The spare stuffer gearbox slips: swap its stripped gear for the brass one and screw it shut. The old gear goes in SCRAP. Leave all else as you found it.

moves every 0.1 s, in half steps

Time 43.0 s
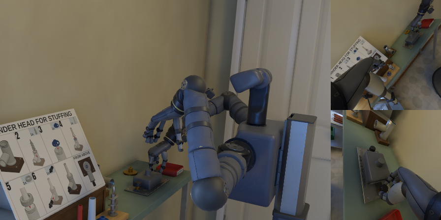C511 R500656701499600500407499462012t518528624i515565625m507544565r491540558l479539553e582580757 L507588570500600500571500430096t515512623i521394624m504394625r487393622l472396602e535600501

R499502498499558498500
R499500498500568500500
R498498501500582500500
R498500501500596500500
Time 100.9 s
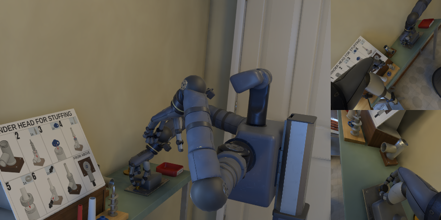C511 R482656661501600499404500473012t516529624i515566625m507544563r490542556l478541551e547593736 L507588570500600500571500430096t515512623i521394624m504394625r487393622l472396602e535600501

R498500501500606500500
R500500500500612500500
R499500498502614499500t501501500
R499500498502614499500
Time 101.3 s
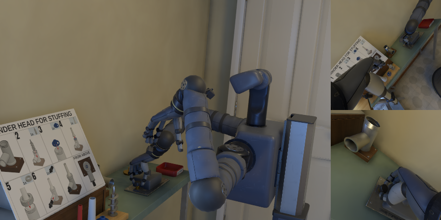C511 R482656661500600498414501551015t516526624i515567625m507544563r490541557l478541551e536593722 L507588570500600500572500430096t515512623i521394624m504394625r487393622l472396602e534600502

R499500498502614499500
R502500499501608497500t499500500i500499500m500499511r500499509l501498508
R502500499503570497500i500497500
R502500499502520499500i500501500e494510483
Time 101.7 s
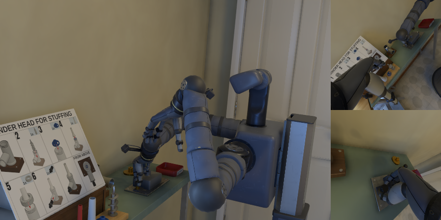C511 R482656661500600499468501595014t515526624i515567625m507543571r490539564l479539557e529597706 L507588570500600500572500430096t515512623i521394624m504394625r487393622l472396602e535600502

R502500499500460500500t500507499i501494499m499501502r500501501l500500501
R503500501500414500500t501515496i502487496m500500497r500501498l500500498e525466561
R501500502500392500500t502519494i503482494r500500497
R501500502500386500500m500500497r500500497l501500497
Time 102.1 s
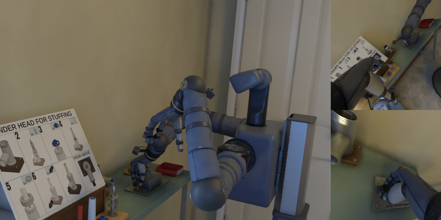C511 R482656661500600499434501575011t516529624i515565625m506543572r490540564l479539558e533593716 L507588570500600500571500430096t515512623i521394624m504394625r487393622l472396602e535600501

R501498502500386500500t500518494i502483495m500500497r500500497
R501498502498388501500m500500497r500500497l501501498
R501498502499394503500m500500497r500500497l500501498
R501500502499402503500m500500497l500500498
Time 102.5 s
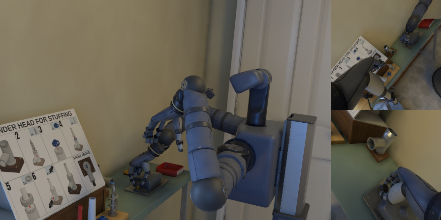C511 R482656661501600500400501502010t516530624i515565625m507543568r490540561l479540555e544592733 L507588570500600500571500430096t515512623i521394624m504394625r487393622l472396602e535600501

R499500503498424501500t500510498i502491498m500500499r500500499l500500499
R497498503498462501500t500501500i500499500m500500501r500500501l500500501
R498500501498510501500t500498500i500501500m500500502e498518501
R498500501500562500500e481526484
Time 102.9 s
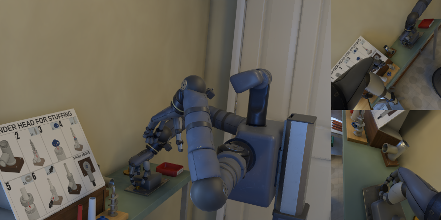C511 R482656661500600500406500465012t517528624i515566625m507543567r490540560l479540554e547594738 L507588570500600500572500430096t515512623i521394624m504394625r487393622l472396602e535600501

R498500501499596498500
R498500501500610500500
R499500498500614500500
R499500498502616499500e446492407
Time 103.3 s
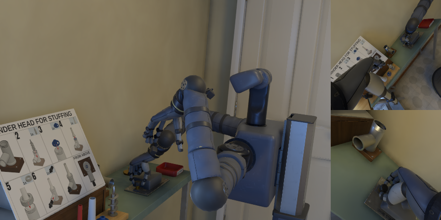C511 R482656661500600498408501539014t516527624i515567625m507543568r490540561l479540555e538596726 L507588570500600500571500430096t515512623i521394624m504394625r487393622l472396602e535600501

R499500498502616499500
R499498498502614499500e460494406
R502500499501596497500t499499501i500497501m500500507r500500505l500499505
R502498499502552499500t499501500i500499500
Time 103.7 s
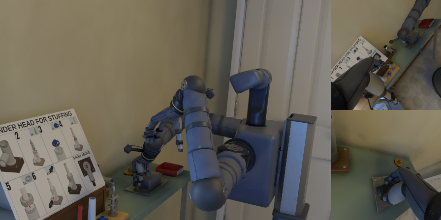C511 R482656661500600499463501593014t516527624i515567625m507543569r490540562l479540556e530596708 L507588570500600500572500430096t515512623i521394624m504394625r487393622l472396602e535600501

R502500499502498499500t500509498i501492498m500500503r500501503l500500502
R501500502500440500500t501517495i502484495m500500497r500501498l501501498
R501500502500402500500t501516495r500500497
R503498501500388500500i503485495m500500497r500500497l501501497
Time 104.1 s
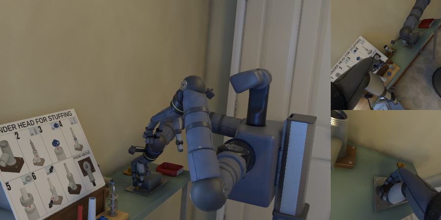C511 R482656661500600499435501576011t516529624i515565625m507543571r490541563l479540557e532593714 L507588570500600500571500430096t515512623i521394624m504394625r487393622l472396602e535600501

R501498502500386500500t501517495i503484495m500500497r500500497
R501500502500386500500t500517495m500500497l500500498
R501498502498390501500m500500497r500500497l500500498
R501498502498398501500m500500497l500500498
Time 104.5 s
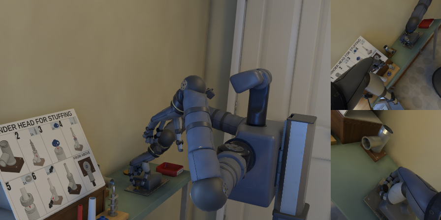C511 R482656661501600500400501504010t516529624i516565625m507543567r490541560l479540554e542591731 L507588570500600500571500430096t515512623i521394624m504394625r487393622l472396602e535600501

R501500502498408501500t500514496i502486496e540498549
R498500501499440503500t500506499i501494499m499500500r500501500l501500500
R498500501499480503500t500499500i500501500m500500502r500500501l500500501
R498500501498532501500t500498500i500502500e491520493
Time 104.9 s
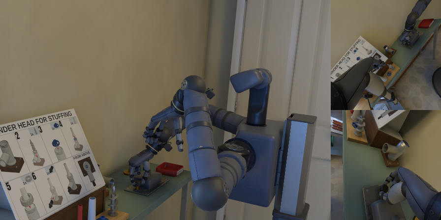C511 R482656661500600500408500461012t516528624i516566625m506543566r491541559l479540553e547591737 L507588570500600500571500430096t515512623i521394624m504394625r487393622l472396602e536599501

R498500501499578498500l500500501
R498500501499604498500
R499498498500612500500
R499500498501614502500t500501500i500499500
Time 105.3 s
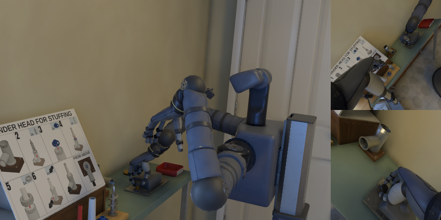C511 R482656661500600498404501527014t516526624i516567625m507543567r491541560l479540554e540593728 L507588570500600500571500430096t515512623i521394624m504394625r487393622l472396602e535599501

R499500498502614499500
R500500500501614497500
R500500500501612497500t499499500i499500500m499500505r500500505l500499505
R502500499504580499500t500505499i500496499m499500506r499500506e477524440
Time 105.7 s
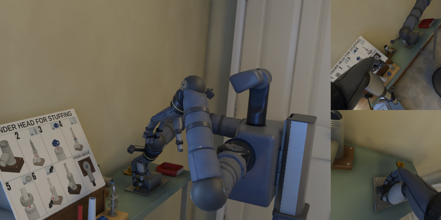C511 R482656661500600498447501585014t516527624i516567625m507543568r491540560l479540554e530596710 L507588570500600500572500430096t515512623i521394624m504394625r487393622l472396602e535599501

Rt501513497i501489497m500500503r499500502l500500502
R500500500500472500500t501518495i502483495m500500497r500500497l501500498
R501498502500420500500t501515496i502484495m500500497r500500497e523464555
R503498501500394500500i502484495m500500497r500500497l501501498
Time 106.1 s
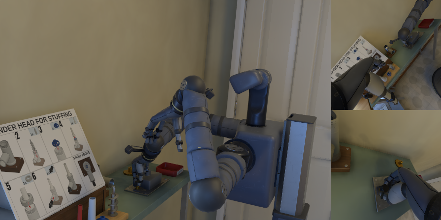C511 R482656661500600499453501588010t515529624i515565625m506543570r490540562l479540557e531595711 L507588570500600500571500430096t515512623i521394624m504394625r487393622l472396602e535600502

R503498501500388500500t501517495i503483495m500500497r500500497l500500498
R501500502500386500500l500500498
R501500502500386500500t500518494i502482494m500500497r500501497l500500498
R501500502498392501500m500500497l500501498
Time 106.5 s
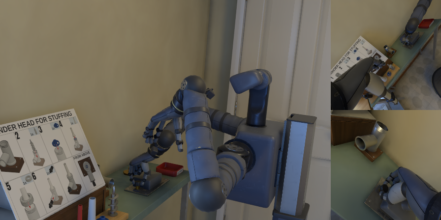C511 R482656661501600500401501516010t516529624i516564625m506543566r490540559l479540554e541592729 L507588570500600500571500430096t515512623i521394624m504394625r487393622l472396602e535600502

R501500502498402501500r500501498l500501498
R501500502498418501500
R499500503498454501500i503482494m500501499r500501498l500501498
R499498503498484501500
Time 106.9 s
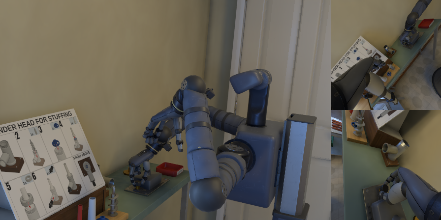C511 R482656661500600500408500460010t516529624i515564625m506543564r490541557l478541552e548593738 L507588570500600500572500430096t515512623i521394624m504394625r487393622l472396602e535600502

hold
hold
R499500503498502501500t499512497i502488497r500501500
R499500503500510500500t500503499i501497499r500501500
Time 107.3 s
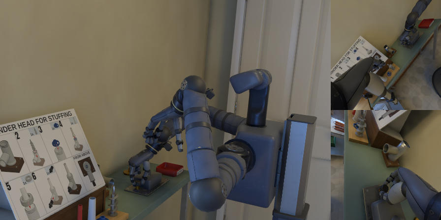C511 R482656661500600499409500459011t516529624i515565625m507544563r490542556l478542551e548593738 L507588570500600500572500430096t515512623i521394624m504394625r487393622l472396602e535600502

R498500501500546500500t500499500i500501500r500499500e484518485
R498500501500586500500t500498500i500502500r500499500
R498500501500608500500
R500500500502612499500
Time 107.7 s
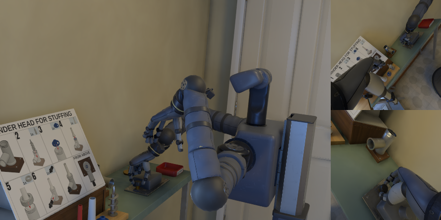C511 R482656661500600499400500501014t516527624i515567625m507544563r490542556l478542551e542595731 L507588570500600500571500430096t515512623i521394624m504394625r487393622l472396602e536599501

R499500498502614499500
R499500498502614499500e450498408
R499500498501614497500e458490405
R502500499501608497500t499499500i499498500m500499511r500499510l501497509
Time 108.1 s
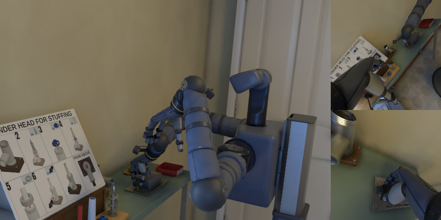C511 R482656661500600498442501581015t516526624i515567625m507544563r490542556l478542551e532595713 L507588570500600500572500430096t515512623i521394624m504394625r487393622l472396602e535600502

R502500499502570499500t499502500i500498500
R502500499502520499500t500509498i501492498m500500507r499499506l501499506
R502500499502462499500t501516496i502485496m500501498r499501498l500501499
R501500502500414500500t502519495i503481494m500500497r500500497l501500497
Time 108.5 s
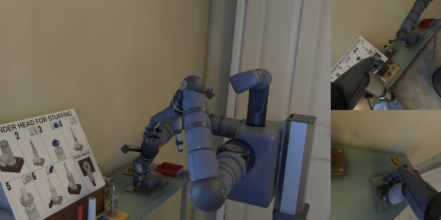C511 R482656661500600500458500591011t516529624i515566625m507543572r490540564l479539558e530595708 L507588570500600500571500430096t515512623i521394624m504394625r487393622l472396602e535600502

R501498502500392500500t501517495m500500497r500500497l501500497
R501500502500386500500t501518495m500500497r500500497l501501498
R500500500500386500500m500500497l500500498
R500500500498386501500m500500497r500501497l500500498
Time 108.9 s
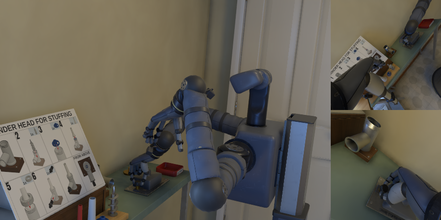C511 R482656661500600500405500532010t516529624i516565625m507543568r490541560l479540555e539591726 L507588570500600500571500430096t515512623i521394624m504394625r487393622l472396602e535600502

R500500500498392501500m500500497l500500498e550500571
R501500502498398501500 Le502498499
R500500500498426501500t500508498i501492498m500500499e529488532
Rt500499500i500499500m500500502r500500501l500500501
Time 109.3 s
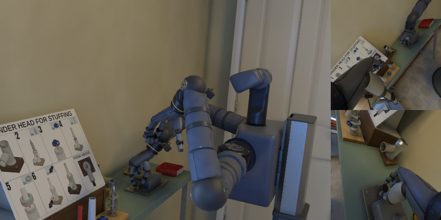C511 R482656661500600500407500463010t516529624i516565625m507543565r490541558l479540553e547590737 L507588570500600500571500430096t515512623i521394624m504394625r487393622l472396602e535600501

R498500501498518501500t500498500i500501500e497504497
R500500500500562500500t500498500i500502500
R500500500500588500500
R497500499500604500500
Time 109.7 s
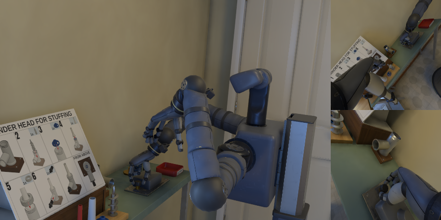C511 R482656661500600499400500497014t516527624i516568625m507543567r490541559l478540554e544590733 L507588570500600500572500430096t515512623i521394624m504394625r487393622l472396602e535600501

R497500499500612500500
R499500498502614499500i500499500
R500500500502614499500
R500498500501614497500e459530415
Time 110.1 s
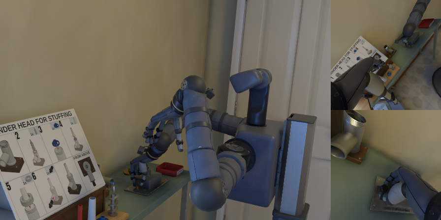C511 R482656661499600499431501572015t516526624i516567625m507543567r490541559l478540554e533591715 L507588570500600500572500430096t515512623i521394624m504394625r487393622l472396602e535600502

R502498499501600497500t499504500i500496500m499500507r500499507l500499506
R502500499501556497500t499506499i500495499r500499506l500499505
R502500499502502499500t500513497i501488497m500500502r500500502l501500502
R502500499500446500500t502519494i503481493m500500497r500500497l501501497
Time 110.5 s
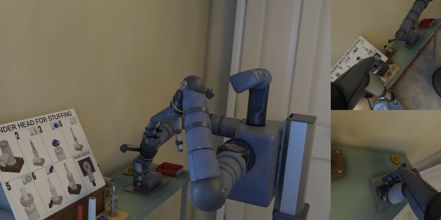C511 R482656661500600499466501594011t515528624i515566625m506543573r490540564l478539559e529595707 L507588570500600500571500430096t515512623i521394624m504394625r487393622l472396602e535600501

R501500502500406500500t502517495l501501497
R501500502500388500500t501518494i503480493m500500497r500500497l501500498
R501500502500386500500i502481494m500500497r500500497l500500498
R500500500498386501500m500500497l500500498
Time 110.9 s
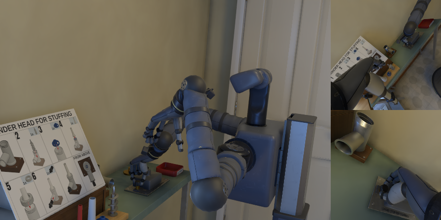C511 R482656661500600500416501554010t516529624i516564625m506543569r490540561l479540555e537591722 L507588570500600500571500430096t515512623i521394624m504394625r487393622l472396602e535600501

R501500502498388501500m500500497r500501497l500500498
R501500502498394501500m500500497l500501498
R501502502498404501500t500515496i502485495e538494545
R498500501499440503500t500505499i501494499m500500501r500499500l501500500
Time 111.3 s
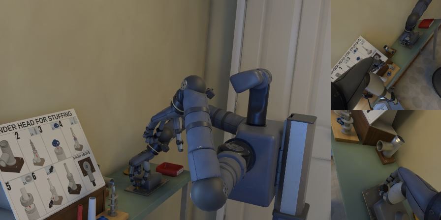C511 R482656661501600500405501469010t517529624i515565625m506543565r491541558l479541552e547590736 L507588570500600500572500430096t515512623i521394624m504394625r487393622l472396602e535600501

R498500501498482501500t500499500i500501500r500499501l500499501
R500502500497536499500t500498500i500502500e492526497
R500502500499582498500i500502500r500500501l500500501e470534471
R498500501500606500500t500499500
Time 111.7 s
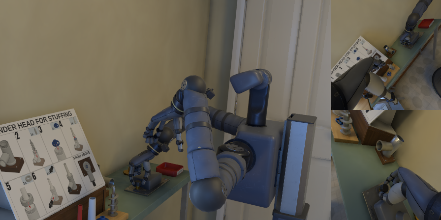C511 R482656661501600499402500479013t517527624i515567625m506543566r491540558l478540553e545594735 L507588570500600500571500430096t515512623i521394624m504394625r487393622l472396602e535600502

R497498499500614500500
R499498498502616499500
R499500498502614499500
R500500500502614499500m500500501e457504407
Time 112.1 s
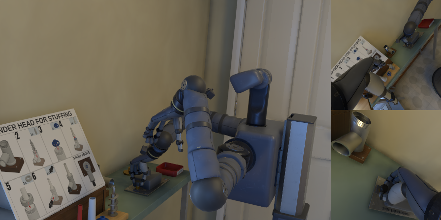C511 R482656661500600498424501565014t517526624i515568625m506543566r491540559l479540554e534595718 L507588570500600500572500430096t515512623i521394624m504394625r487393622l472396602e535600501

R500500500502612499500t498501500i500498500m500500508r499500507l500499506
R502498499504576499500t498502500i500497500
R502498499502528499500t499510498i501489498m500501504r499500504l500500503
R500500500500468500500t501517495i503483494m500500498r500501498l501501498
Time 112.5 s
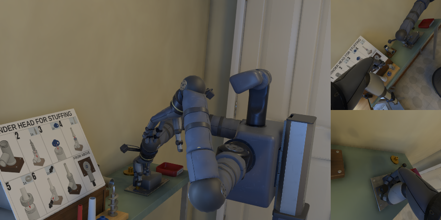C511 R482656661500600499469500595013t515527624i515567626m507543573r490540565l479539559e529597706 L507588570500600500571500430096t515512623i521394624m504394625r487393622l472396602e534600502

R501500502500418500500t502518494i503481493r500500497e524466557
R503500501500392500500t502519494i503480493m500500497r500500497l501501497
R501498502500388500500i503482494m500500497r500500497
R500498500500386500500m500500497l500500498
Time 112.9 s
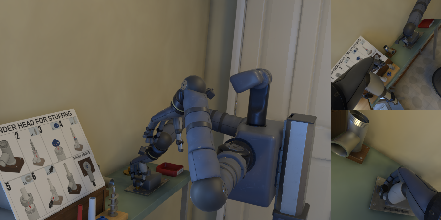C511 R482656661500600500415501553010t516529624i515564625m507543569r490540561l479540555e536591721 L507588570500600500571500430096t515512623i521394624m504394625r487393622l472396602e535600501

R500500500498386501500t500519494m500500497r500501497l500500498
R500500500498392501500
R500500500498398501500m500500497r500501497l500501498
R500500500498422501500e530490534
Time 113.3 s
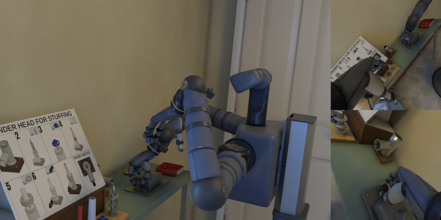C511 R482656661501600500403501475010t516529624i516565625m507543566r490541558l479541553e546591735 L507588570500600500572500430096t515512623i521394624m504394625r487393622l472396602e535600501

R498500501496462501500
R498498501498490501500i502481494m500501498r500501498l500501498
hold
R498500501
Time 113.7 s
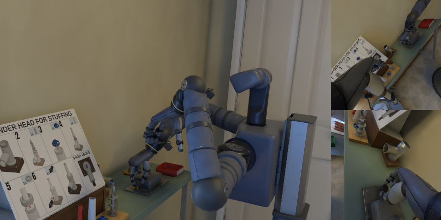C511 R482656661500600500409500459010t515529624i515565625m507544564r490542556l478542551e548590737 L507588570500600500571500430096t515512623i521394624m504394625r487393622l472396602e536599501

hold
Rt501514496i502486496m500501500r500501500
Rt500505499i501495499m500501500r500501500
R498500501500510500500t500499500i500501500m500499500r500499500
R500500500500544500500t500498500i500502500m500499500r500499500e486510486
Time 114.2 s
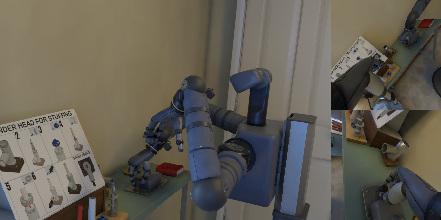C511 R482656661500600499408500462013t515528624i515565625m507545563r490543556l478542551e547590737 L507588570500600500571500430096t515512623i521394624m504394625r487393622l472396602e536599501

R500500500500578500500t500498500i500502500
R500500500500598500500
R499500498500608500500
R499500498502614499500m500500502r500500502l500499501
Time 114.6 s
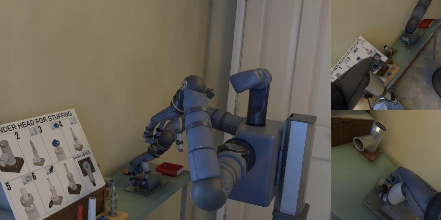C511 R482656661500600498407500537015t515526624i515567625m507544563r490542556l478542551e540591727 L507588570500600500572500430096t515512623i521394624m504394625r487393622l472396602e535600501

R501500497502614499500i500501500m500500503
R501500497502614499500m500500503r500499502
R500500500501612497500t500501500i500499500m499500509r500499507l501498508e461534412
R502500499501578497500t500504500i500496500m499500509r500499509 Le500500500
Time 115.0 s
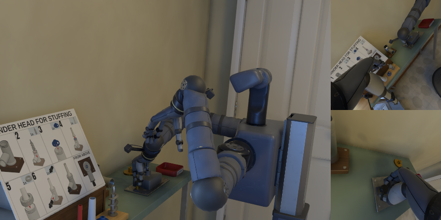C511 R481655661499600499463501593015t515526624i515567625m506543570r491540561l478540555e530595709 L507588570500600500571500430096t515512623i521394624m504394625r487393622l472396602e536599501

hold
R503500501502474499500t500501500i500499500
R501500502500422500500t501507498i501492497m500500499r500500499l500500499e522466552
R501500502500394500500t501514496i502484495m500500497r500500497l500500497
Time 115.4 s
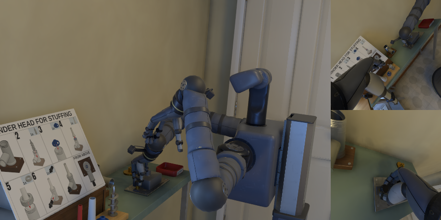C511 R482656661500600499445500584012t516528624i515566625m506543574r490540566l479539559e531593711 L507588570500600500571500430096t515512623i521394624m504394625r487393622l472396602e535600501

R503500501500386500500t501518494i503481493l501500497
R502500499500386500500i503483494m500500497r500500497
R502500499498386501500t500518494i503482494m500500497r500500497l501501498
R503500501498390501500m500500497l500500498
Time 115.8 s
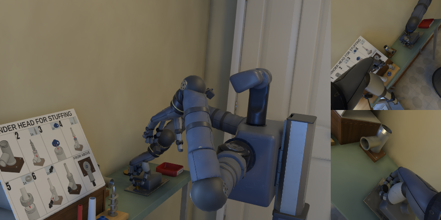C511 R482656661500600500400500506010t517529624i516564625m506544570r491540562l479540555e541590729 L507588570500600500571500430096t515512623i521394624m504394625r487393622l472396602e535600501

R503500501498394501500m500500497r499500497l500500498
R501500502498418501500t500510497i501490497m500500499r500500499e533492537
R499498503498460501500t500501500i500499500m500500501r500500501l500500501
R498500501498508501500t500498500i500501500m500500502e501502502
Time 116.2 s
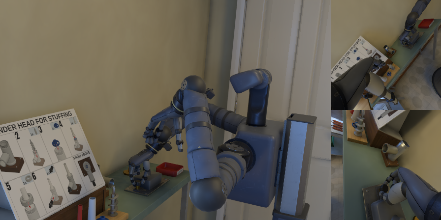C511 R482655661500600500408500462012t517528624i516566625m506544569r491540561l479539555e547590737 L507588570500600500572500430096t515512623i521394624m504394625r487393622l472396602e535600502

R500500500500556500500e484510485
R500500500500588500500
R499500498500604500500
R499500498500612500500
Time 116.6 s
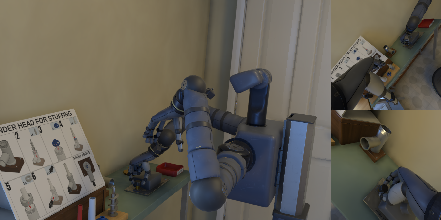C511 R482656661500600499403500525014t517527624i516567625m506544570r491540562l479539555e541591730 L507588570500600500572500430096t515512623i521394624m504394625r487393622l472396602e535600502

R499500498502614499500
R500500500502614499500
R500500500502614499500t500501500
R502500499501604497500t498498500i499501500m500500505r500500504l500500504e467536423
